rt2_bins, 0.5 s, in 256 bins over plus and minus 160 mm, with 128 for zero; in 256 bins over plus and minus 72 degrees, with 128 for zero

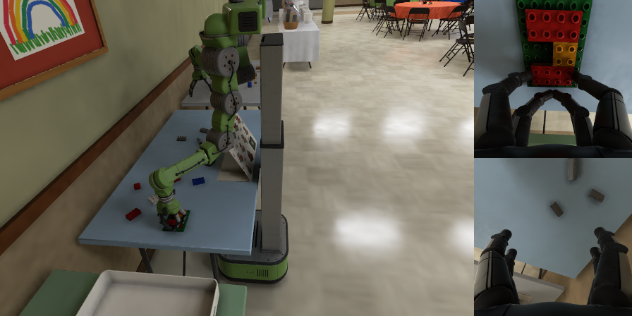R 360 -485 1043, 0 0 -100, 90 43 0, 126, tips 18 -74 147, 18 74 147, -18 74 147, -18 -74 147. L 301 458 787, 0 -1 -100, -100 -3 0, 57, tips 18 35 146, 18 -38 146, -18 -5 146, -18 5 146. Base. Camera -131 1283 1680, 13 -83 -54, -99 -12 -6

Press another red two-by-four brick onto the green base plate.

0 128 128 128 128 128 128 0 128 128 128 128 128 128 128 128 128 128 128 128 128 128 128 128 128 128 61 128 170 133 128 87 137 128 98 147 128 158 147 128 128 128
